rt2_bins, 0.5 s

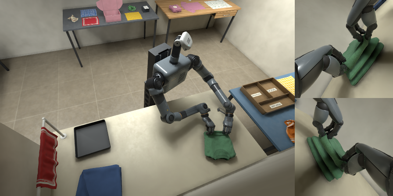R 567 30 70, 40 -31 -86, 87 -17 47, 0, tips 16 43 121, 25 59 126, 6 61 126, -13 51 121. L 651 135 73, 41 -32 -86, -37 80 -47, 0, tips 18 -45 120, 25 -61 125, 6 -61 125, -13 -55 121. Base. Camera 595 -741 1252, -44 39 -81, 63 78 4

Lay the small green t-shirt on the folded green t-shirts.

0 126 130 126 129 129 128 255 128 128 128 128 128 128 128 128 128 128 128 128 125 130 126 129 129 128 255 128 128 128 128 128 128 128 128 128 128 128 128 128 128 128
